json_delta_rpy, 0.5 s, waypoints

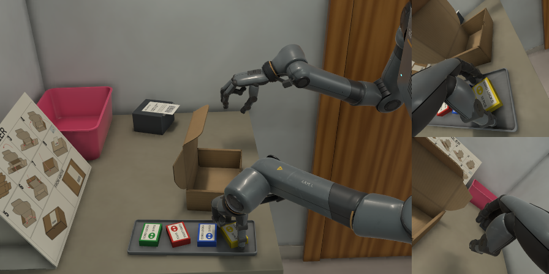R 569 -179 944, 35 4 -94, 93 12 35, 39, tips 16 19 124, 26 75 125, 6 74 125, -13 40 66. L 517 233 808, -1 0 -100, -54 84 0, 83, tips 17 3 123, 28 -97 125, 6 -96 125, -13 -40 67. Base. Camera 393 1103 1577, 18 -85 -50, -98 -19 -3

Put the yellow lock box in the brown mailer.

{"right": {"position": {"x": -0.2, "y": 0.0, "z": 0.0}, "grip": 0.41, "thumb": {"thumb_x": 0.1, "thumb_y": 0.3, "thumb_z": 0.0}, "index": {"index_x": -0.4, "index_y": -0.4, "index_z": 0.0}, "middle": {"middle_x": 0.0, "middle_y": -0.3, "middle_z": 0.1}, "ring": {"ring_x": -0.3, "ring_y": -0.2, "ring_z": -0.5}}, "left": {"position": {"x": -0.2, "y": 0.2, "z": -3.0}, "rotation": {"roll": 0.0, "pitch": -0.1, "yaw": 0.0}, "grip": 0.74, "thumb": {"thumb_x": 0.0, "thumb_y": -6.0, "thumb_z": 0.0}, "index": {"index_x": -1.0, "index_y": 6.0, "index_z": 0.0}, "middle": {"middle_x": 0.0, "middle_y": 5.0, "middle_z": 0.0}, "ring": {"ring_x": -0.1, "ring_y": 0.0, "ring_z": 0.1}}}
